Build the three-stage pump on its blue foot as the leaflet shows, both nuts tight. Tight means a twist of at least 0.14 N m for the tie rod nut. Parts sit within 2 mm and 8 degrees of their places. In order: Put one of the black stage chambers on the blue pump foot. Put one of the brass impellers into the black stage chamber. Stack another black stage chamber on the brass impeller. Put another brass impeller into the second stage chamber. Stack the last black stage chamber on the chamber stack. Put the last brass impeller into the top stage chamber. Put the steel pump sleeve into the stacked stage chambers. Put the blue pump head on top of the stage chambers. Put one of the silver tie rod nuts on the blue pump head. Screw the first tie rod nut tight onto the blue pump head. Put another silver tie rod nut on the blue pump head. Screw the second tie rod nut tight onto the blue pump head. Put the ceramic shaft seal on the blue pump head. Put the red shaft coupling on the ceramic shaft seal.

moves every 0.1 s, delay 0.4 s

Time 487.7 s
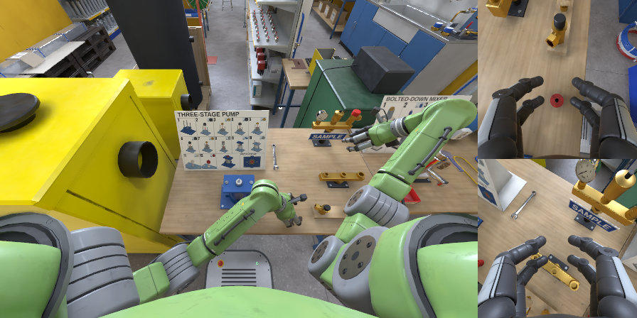C554 R614621359470586541581500559033t518475647i518525647m482524647r482476646e584599282 L554660300557582507513499401043t518530646i518470647m482470647r482530647e459628250 E500555

Le505523503
Le505523503
Le505523503
R498499499 Le505523503
L498499499
hold
L499499499
Le505523504
hold
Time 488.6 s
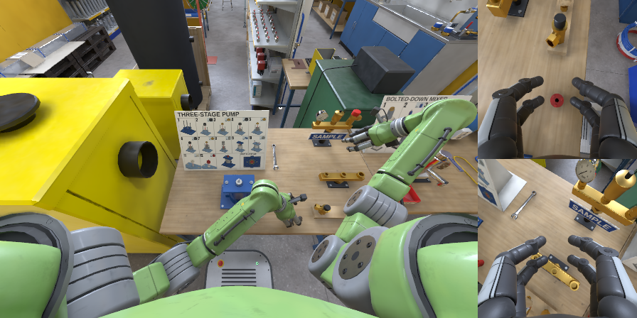C554 R614621359470586541581500559033t518475647i518525647m482524647r482476646e584600283 L554660300557582507513499401043t518530646i518470647m482470647r482530647e459628250 E500555

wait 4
L499506499501494500500
L499513499501489500500
L499516499501490499500
L499517499501494499500
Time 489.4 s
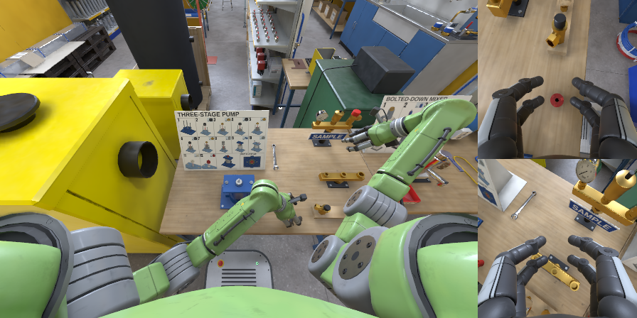C554 R613621359470586541581500559033t518475647i518525647m482524647r482476646e584600283 L554660300557582507513499401043t518530646i518470647m482470647r482530647e459628250 E500555

L498518499
L498516499
L499509499500500500500
hold
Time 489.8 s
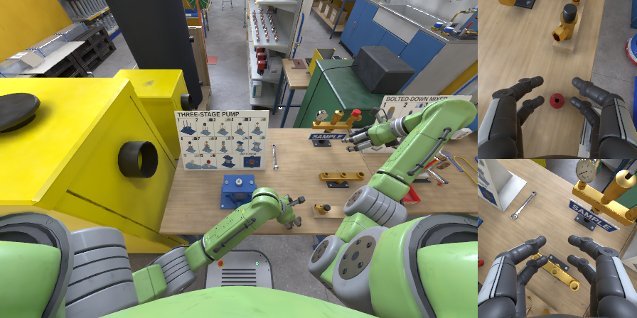C554 R613621359470586541581500559033t518475647i518525647m482524647r482476646e584600283 L554666300556582515525500403043t518530646i518470647m482470647r482530647e457629249 E500555

hold
hold
Lm500509500r500491500
hold
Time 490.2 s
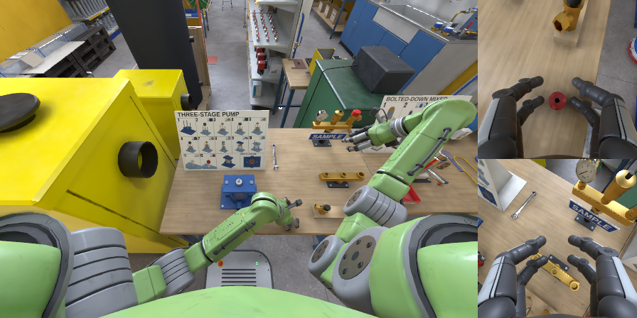C554 R613621359470586541581500559033t518475647i518525647m482524647r482476646e584600283 L554671300555582516526500404043t518530646i518470647m482470647r482530647e456631248 E500555

Lm500509500r500491500
hold
Lm500503500r500497500
Lm500504500r500495500
Lm500506499r500493499
Lm500508498r500492498
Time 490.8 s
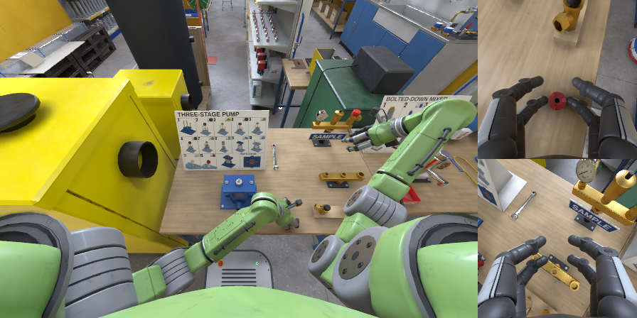C554 R613621359470586541581500559033t518475647i518525647m482524647r482476646e584600283 L554671300555582516526501404043t518530646i518470647m482478647r482522647e456631248 E500555

Lm500509497r500491497
Lm500510497r500491496
Lm500511496
hold
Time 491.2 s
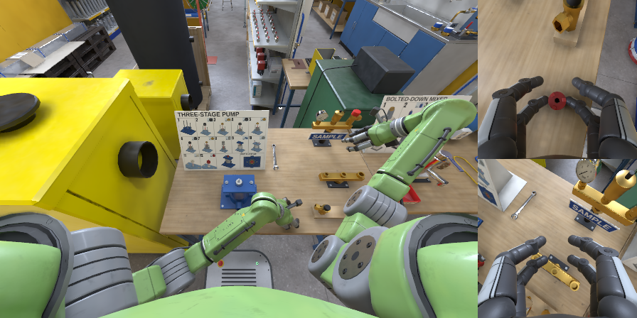C554 R613621359470586541581500559033t518475647i518525647m482524647r482476646e584600283 L554671300555582516526501404043t518530646i518470647m482479647r482521647e456631248 E500555

L499497499
L499487499
L499476499500498500500
L495467498499489500500
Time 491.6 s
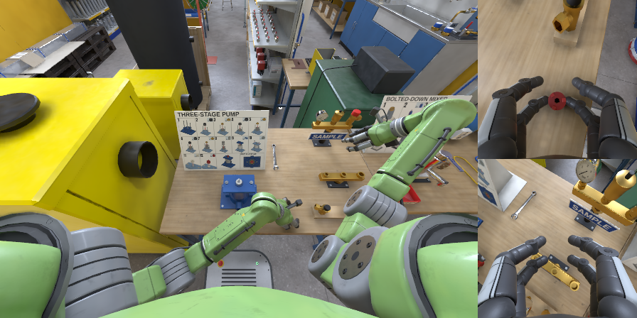C554 R613621359470586541581500559033t518475647i518525647m482524647r482476646e584600283 L554671300555582516526501404043t518530646i518470647m482479647r482520647e456631248 E500555

L489463497499480500500
L477465497500477500500
R498498499 L465469497500477500500
L459471498500478500500
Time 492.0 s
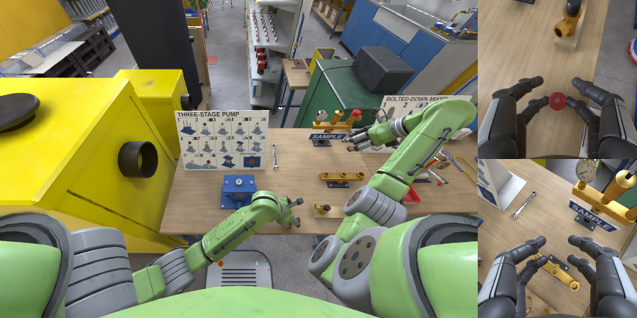C554 R613621359470586541581500559033t518475647i518525647m482524647r482476646e584600283 L554666300555582516528501404043t518530646i518470647m482480646r482521647e456630248 E500555

L458472501500479500500
L459473505500479501500
L460474509500478501500
L460474513500478501500e495495497
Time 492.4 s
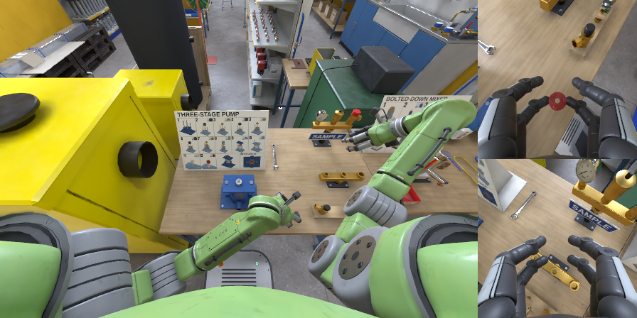C554 R613621359470586541581500559033t518475647i518525647m482524647r482476646e584600283 L545651300548582532556500417043t518530646i518470647m482480646r482521647e450626244 E500555

L461475517500478501500e502499500
L462475521501479501500e506496502
L464475523501479501500e510493503
L466478523500480502500e512494505
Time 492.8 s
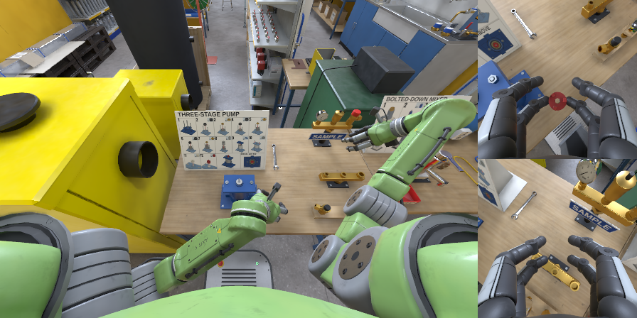C554 R614621359470586541581500559033t518475647i518525647m482524647r482476646e585600283 L527640302536582545579499438043t518530646i518470647m482480646r482521647e443621240 E500555

L469481521500482502500e514497507
L476488515500487501500
L484495510501491501500
L491499505501495501500
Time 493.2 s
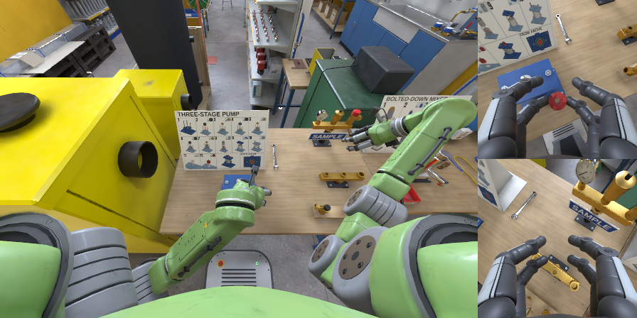C554 R614620359470586541581500559033t518475647i518525647m482524647r482476646e585599283 L513630310523582553592499462043t518530646i518470647m482480646r482521647e444619240 E500555

hold
hold
hold
hold
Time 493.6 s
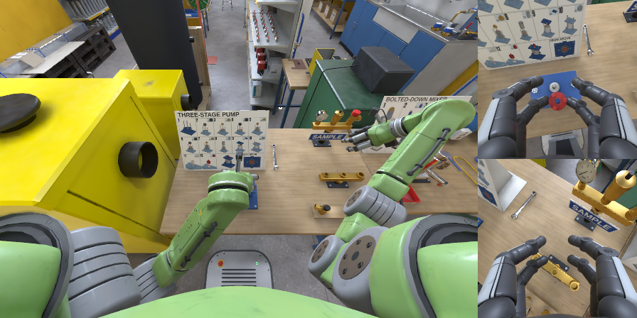C554 R613621359470586541581500559033t518475647i518525647m482524647r482476646e584600283 L500624318508582557599501485043t518530646i518470647m482480646r482521647e448619242 E500555

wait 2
L500500506
L501501514
L501502515
L500503512
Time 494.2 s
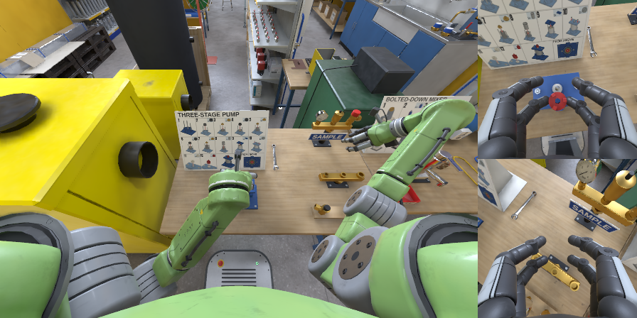C554 R613621359470586541581500559033t518475647i518525647m482524647r482476646e584600283 L500624319507582557599501486043t518530646i518470647m482480646r482521647e448619242 E500555

L500504506
L499505501
L499506499
L499507499
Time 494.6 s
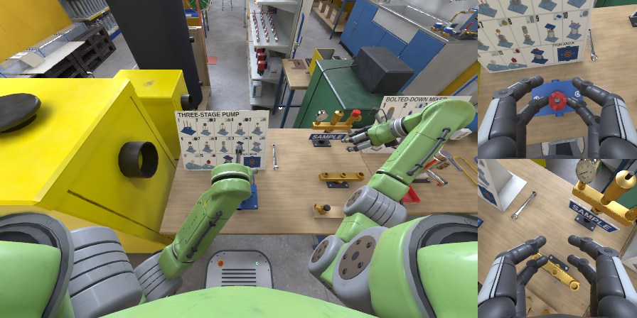C554 R614621359470586541581500559033t518475647i518525647m482524647r482476646e585600283 L500625323507582557599501486043t518530646i518470647m482480646r482521647e451619244 E500555

L499508499
L499508499
L499509499
L499509498
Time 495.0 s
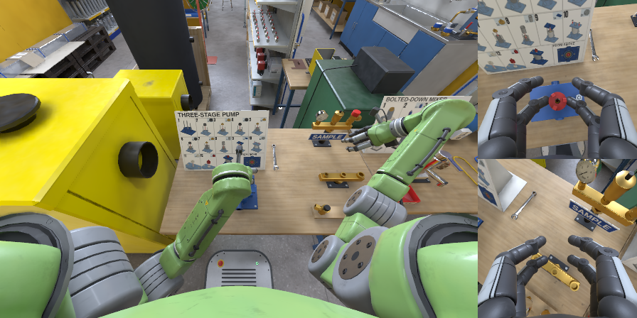C554 R613621359470586541581500559033t518475647i518525647m482524647r482476646e584600283 L501628325507582557599501486043t518530646i518470647m482480646r482521647e451620245 E500555

L499506498
hold
hold
Lm500491500r500509500
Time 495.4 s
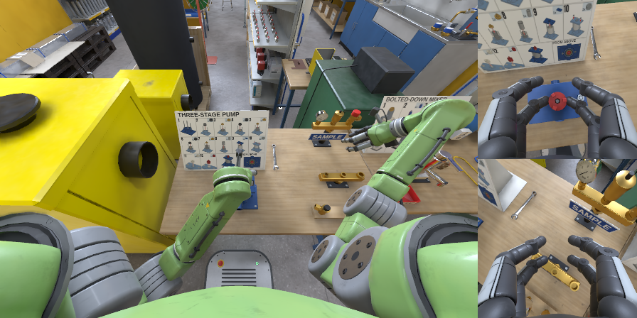C554 R613621359470586541581500559033t518475647i518525647m482524647r482476646e584600283 L500632325507582557599501486043t518530646i518470647m482480646r482521646e450621243 E500555

Lm500492499
Lr500508499
Lm500493500r500507500
Lm500497501r500502500
Lm500499501r500500501
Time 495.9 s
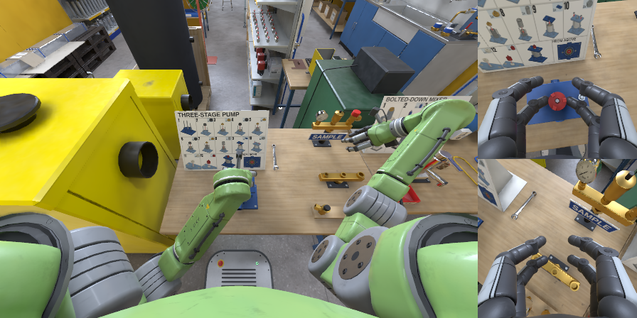C554 R613621359470586541581500559033t518475647i518525647m482524647r482476646e584600283 L500633325507582557599501486043t518530646i518470647m482478646r482523646e449622243 E500555

Lm500501501
Lm500502500
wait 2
L498487500t500506500i500494500m500493500r500506500
L494476502500501500500t500511500i500489500m500487500r500511500
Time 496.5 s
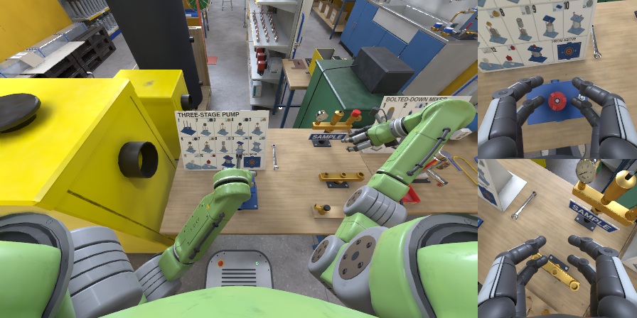C554 R613621359470586541581500559033t518475647i518525647m482524647r482476646e584600283 L500633325507582557599501486043t518530646i518470647m482471647r482530647e449622243 E500555

L482476510500504500500t500516500i500484500m500482500r500516500
L470481519499506500500t500517500i500482500m500481500r500518500e505497506
L462486525498507501500t500518500i500481500m500481500r500519500e505499511
L459489527498508501500
L458490528499508500500
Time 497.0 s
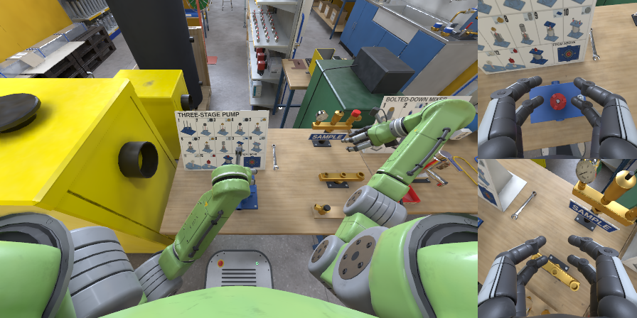C554 R613621359470586541581500559033t518475647i518525647m482524647r482476646e584600283 L500628326507582557599501486053t518535646i518466647m482467647r482534647e451620244 E500555

L457491528499508500500
L457490527499508501500e499494527
L457490526499508501500m500499500e496494532
L457491526499508501500e491491533
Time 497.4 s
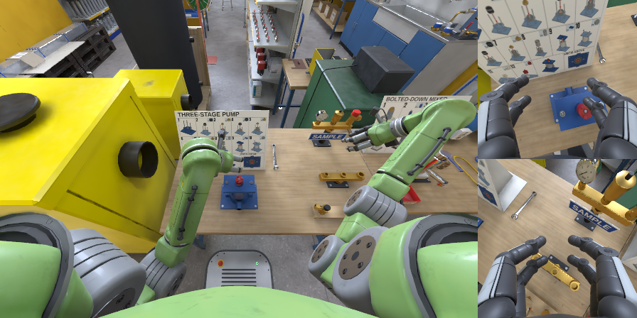C554 R613621359470586541581500559033t518475647i518525647m482524647r482476646e585600283 L485621336513583554597501475095t518556647i518445647m482445647r482555647e453618248 E500555

R499499499 L456491526499508501500
L456490525499508501500
L458490524499507501500
L461491522499507500500
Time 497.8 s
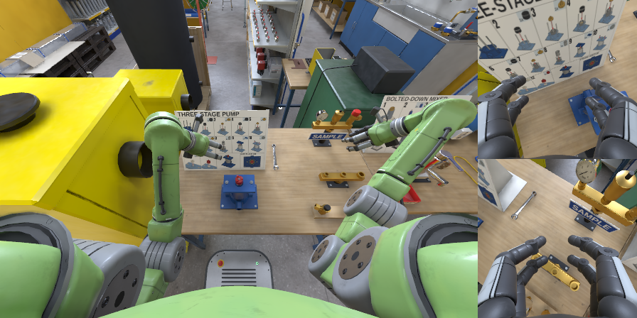C554 R613620359470586541581500559033t518475647i518525647m482524647r482476646e585600283 L469617347519584551593501464099t518558646i518442647m482443647r482557647e452615259 E500555

L465491519499506500500
L473493515499505501500
L481495510500503501500
L490497504
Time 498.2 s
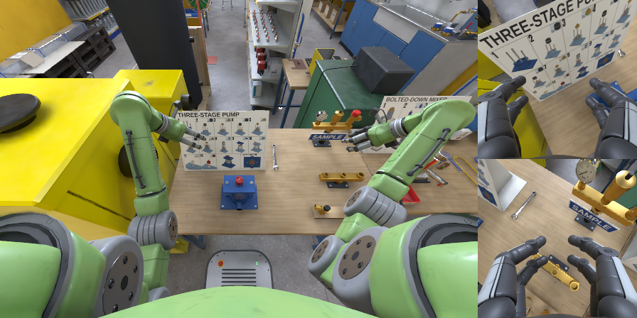C554 R614621359470586541581500559033t518475647i518525647m482524647r482476646e585600282 L449614359525586545587500451099t518558646i518442647m482442647r482557647e445608272 E500555

hold
L500500498500500500500
hold
hold
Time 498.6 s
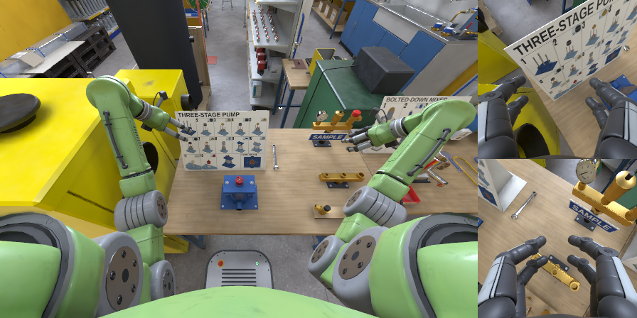C554 R614621359471586541581500559033t518475647i518525647m482524647r482476646e585600282 L437611366529587541583499444099t518558646i518442647m482442647r482557647e439601280 E500555

hold
hold
L500499499
hold
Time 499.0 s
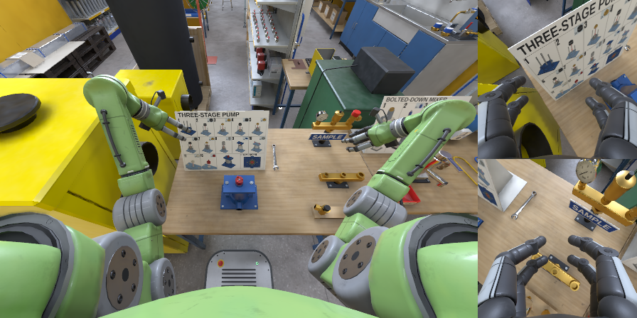C554 R614621359470586541581500559033t518475647i518525647m482524647r482476646e585600282 L436611366529587541583499444099t518558646i518442647m482442647r482557647e438601281 E500555

hold
hold
hold
hold
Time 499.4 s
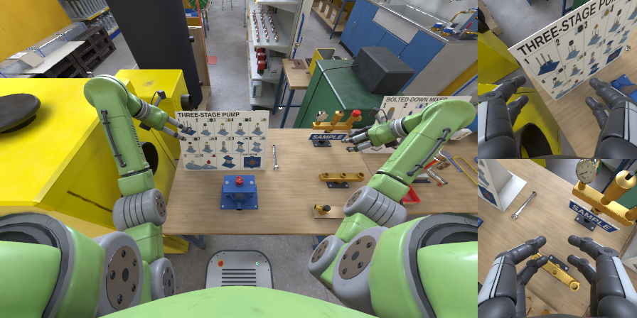C554 R614621359470586541581500559033t518475647i518525647m482524647r482476646e585600282 L436611366528587541583499444099t518558646i518442647m482442647r482557647e439601281 E500555

hold
hold
hold
hold
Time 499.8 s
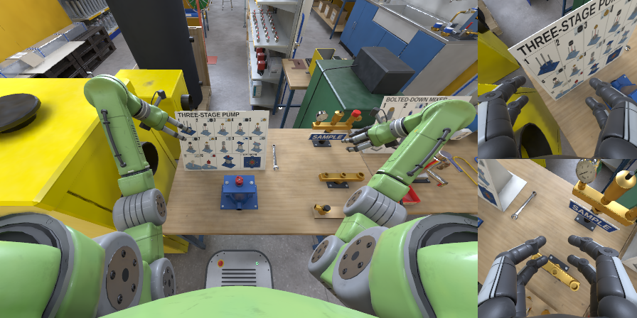C554 R614621359470586541581500559033t518475647i518525647m482524647r482476646e585600282 L436611366528587541583499444099t518558646i518442647m482442647r482557647e438601281 E500555

done
